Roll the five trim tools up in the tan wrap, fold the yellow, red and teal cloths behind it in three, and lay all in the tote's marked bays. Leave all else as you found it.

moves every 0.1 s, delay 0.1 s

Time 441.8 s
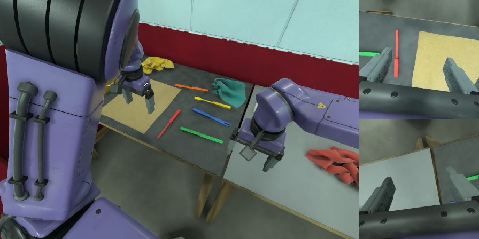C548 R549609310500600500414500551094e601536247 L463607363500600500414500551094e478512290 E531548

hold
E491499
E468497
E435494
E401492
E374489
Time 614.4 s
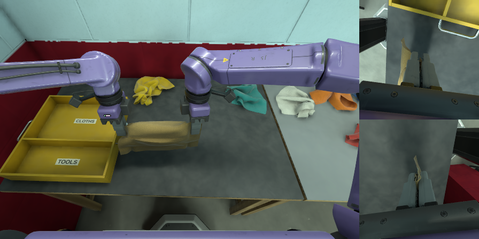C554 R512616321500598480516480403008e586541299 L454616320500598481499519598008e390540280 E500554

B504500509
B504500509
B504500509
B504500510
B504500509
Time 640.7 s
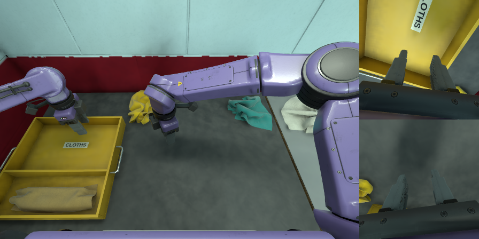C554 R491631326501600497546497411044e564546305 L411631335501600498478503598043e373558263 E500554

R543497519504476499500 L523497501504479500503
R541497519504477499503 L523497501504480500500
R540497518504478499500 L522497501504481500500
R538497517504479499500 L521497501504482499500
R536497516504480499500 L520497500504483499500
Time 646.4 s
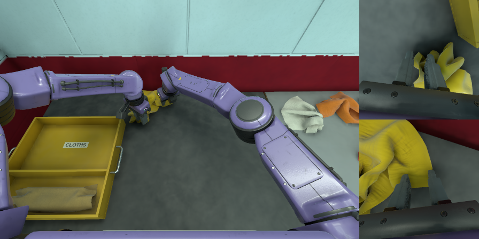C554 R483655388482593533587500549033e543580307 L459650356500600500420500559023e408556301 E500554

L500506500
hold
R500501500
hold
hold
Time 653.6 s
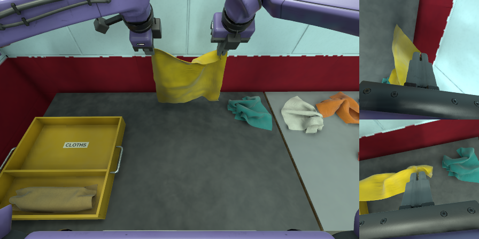C554 R532574368500588548600500501003e592525284 L477574368500588548499452588002e411531290 E500554

hold
hold
hold
hold
hold
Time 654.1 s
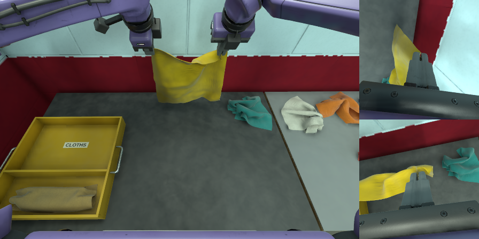C554 R532574368500588548600500501003e592525284 L477574368500588548499452588002e411531290 E500554

hold
hold
hold
hold
hold
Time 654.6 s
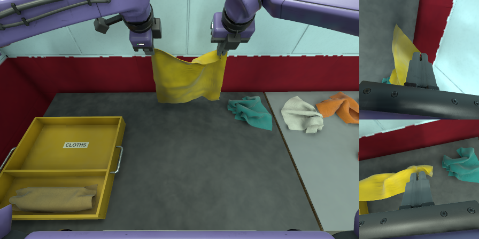C554 R532574368500588548600500501003e592525284 L477574368500588548499452588002e411531290 E500554

hold
hold
hold
hold
hold
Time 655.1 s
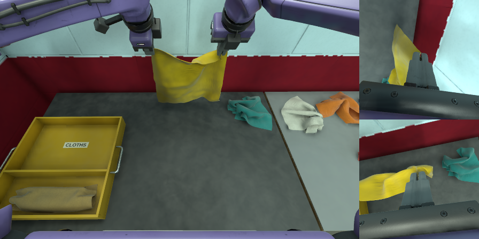C554 R532574368500588548600500501003e592525284 L477574368500588548499452588002e411531290 E500554

hold
hold
hold
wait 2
R500500502 L499500502
R499500506 L497500505
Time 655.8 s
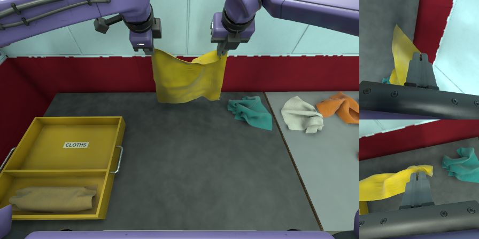C554 R532574368500588548600500501003e592525284 L477574368500588548499452588002e411531290 E500554

R498500511 L495501511
R496501516 L493502516
R495502521 L490502521
R494503525 L488503525
R494503528 L487503528
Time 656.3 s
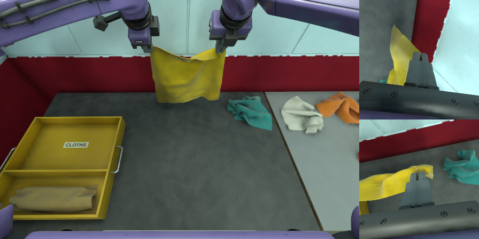C554 R531574373500588548600500501003e590526286 L475574372500588548499452588002e412532291 E500554

R494503529 L486503529e505512510
R494504529 L486504529e505513511
R494504528 L486504529
R495504526 L488505526501500500500
R495504523 L490504523
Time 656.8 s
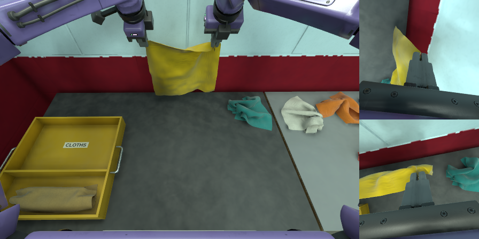C554 R528575383500588548600500501003e582529292 L470576383500588547499453588002e414537295 E500554

R497504518 L492504518
R498505513 L494504513
R499506507 L496506507
R499507504 L498507503
R500507501 L500508501
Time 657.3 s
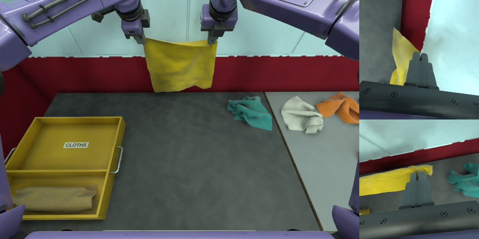C554 R527578390500588548600500501003e577532296 L466578390500588548499452588002e416539297 E500554

R500507500 L500507500
hold
hold
R500501500
hold
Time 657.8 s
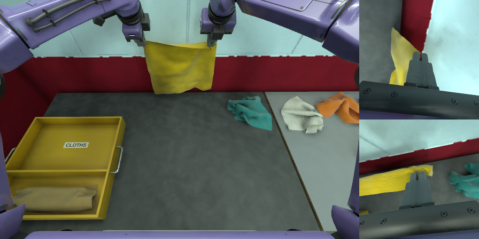C554 R527580391500588548600500501003e577533297 L466580391500588548499452588002e416540298 E500554

hold
hold
hold
hold
hold
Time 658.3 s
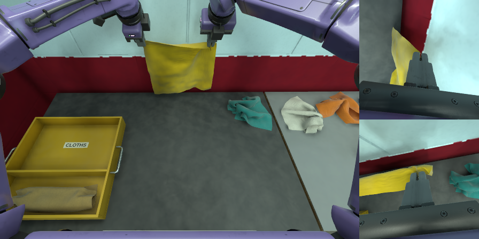C554 R527580391500588548600500501003e577533297 L466580391500588548499452588002e416540298 E500554

R500502495 L500503495
R500505490 L500506490
R500510482 L500511482
R500515475 L500514476e480501491
R500518470 L500518470
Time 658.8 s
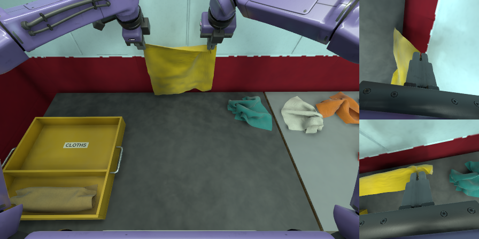C554 R527582388500588548600500501003e579533296 L466582387500588548499452588002e414540296 E500554

R500521467 L500521467
R500524464499500500500 L500524464
R500527462 L500527462498500500500
R500531459497500500500 L500530459497500500500e479502488
R500533456 L500533456496500500500e479505489
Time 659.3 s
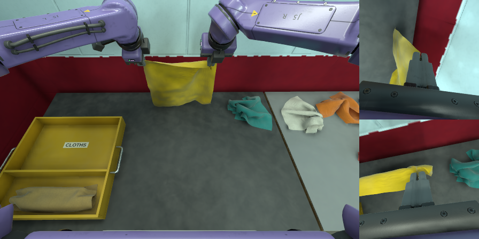C554 R527591375500588548600500501003e587531292 L466591374500588548499452588002e405539292 E500554

R500535455496500500500 L500535455496500500500
R499535456496500500500 L500535456496501500500
R500535457495500500500 L500534457495501500500
R500534459494500500500 L500534459495500500500
R500534461494500500500 L500533461494500500500e490507496
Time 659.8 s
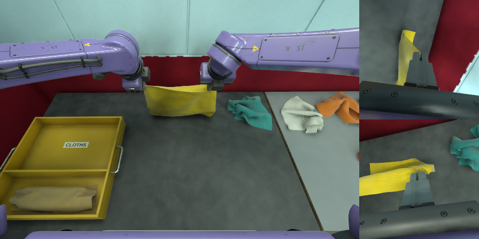C554 R527603360500590545600500501003e594531289 L466603359500590544500456590002e398541288 E500554

R500533462493500500500 L500533462493500500500e491508497
R500533463493500500500 L500532463493500500500e492509498
R500532464492501500500e503504501 L500532464492500500500
R500532465492501500500 L500532464492500500500
R500531465492500500500 L500532465491500500500
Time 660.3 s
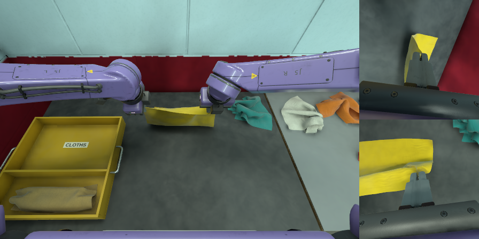C554 R527617343500593536600500501003e597534289 L467617343500593536499464593002e395543286 E500554

R500531466491500500500 L499532465491500500500
R500531466490500500500 L499531466490500500500
R500532466489500500500 L500531466489500500500e499510504
R500531466488500500500 L500531466488500500500e500512505
R500530467488500500500 L500529467488500500500e500511505
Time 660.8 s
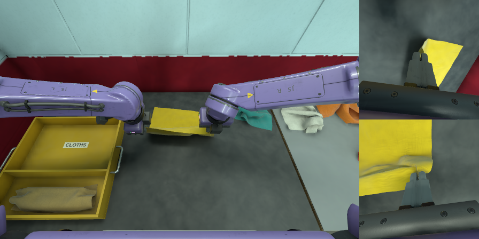C554 R527629330500597524600500500003e597537291 L466629330500597524499476597002e393546287 E500554

R500527469489500500500 L500527469489500500500e500511505
R500525470489500500500 L500525470489500500500e501510505
R500523471490500500500 L500523471490500500500e501510505
R500521473490500500500 L500521472490500500500e501508504
R500519474491500500500 L500519474491501500500e501509504
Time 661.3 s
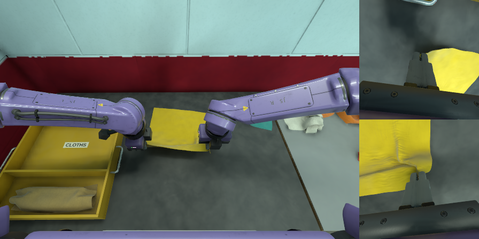C554 R527639318500600509600500501003e597542294 L466639318500600509499491600002e393551289 E500554

R500516479492500500500 L500516478492501500500
R500512483494500500500 L500512483494500500500
R500507490 L500507490496500500500
hold
hold
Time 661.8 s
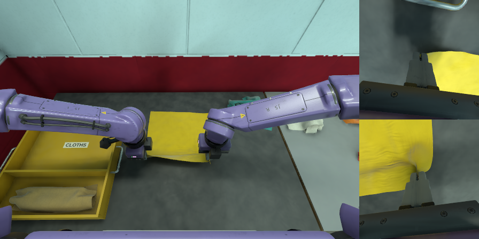C554 R527645311500600500600500501003e597545295 L467645311500600500500500600002e394553290 E500554

hold
hold
R500497503496500501500 L500496505496500500500
R500495506491500500500 L500492510491500500500
R500493510485501500500 L500489516485500500500
R501492513481501500500 L500487520481500500500
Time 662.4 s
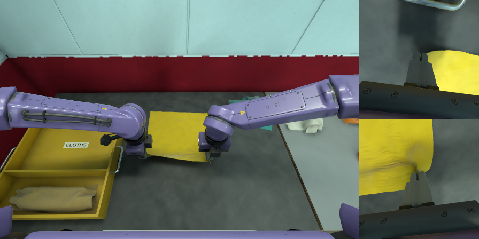C554 R527644312500600497600500501003e597546296 L467644312500600497500503600002e394553291 E500554

R500493514479500500500 L500489522480500500500
R500495514478500500500 L501490522480500500500
R499497514478500500500 L501493521480500500500e521511517
R499498514478500500500 L500494520481500500500
R499498514478500501500 L501495520482500499500
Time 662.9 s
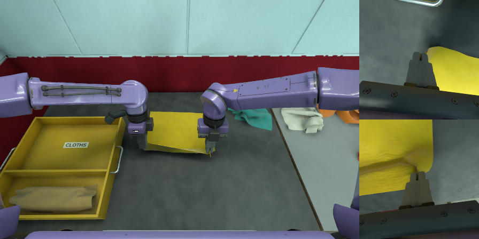C554 R527642317501595468600499500003e593550299 L466640320500595469500531595002e401554296 E500554

R499498515479500501500 L501496519483500499500
R499500515479500501500 L501499519484500500500
R499502516480500500500 L501501518484500500500
R499506517479500500500 L501505519485500500500
R499510519479500500500 L501508519485500500500
